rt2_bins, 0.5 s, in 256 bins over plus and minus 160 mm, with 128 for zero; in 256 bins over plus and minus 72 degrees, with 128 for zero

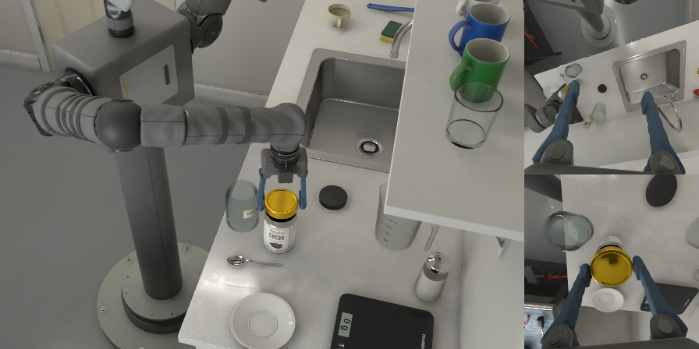R 554 -8 161, 0 0 -100, 71 70 0, 84. L 324 241 538, 0 0 -100, 0 100 0, 124. Camera 1121 -766 1276, -43 52 -73, 76 65 2

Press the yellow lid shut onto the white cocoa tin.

0 124 132 125 122 121 128 112 128 128 128 128 128 128 0
